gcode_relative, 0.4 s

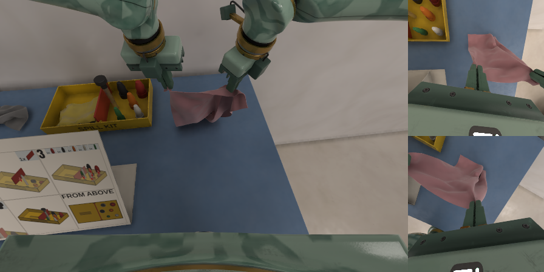R 468 -72 271, 19 16 -97, 73 -68 4, 2. L 470 89 277, 23 -10 -97, -10 -99 8, 2. Base. Head 0 57. Camera 111 0 592, 54 0 -84, 0 -100 0

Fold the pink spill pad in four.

T1 G91 G1 X-7.5 Y-10.9 Z45.2 A-0.5 B-1.6 C-0.5 S0.4
T2 G91 G1 X-8.3 Y-10.2 Z45.8 A-1.0 B-1.9 C1.8 S3.0
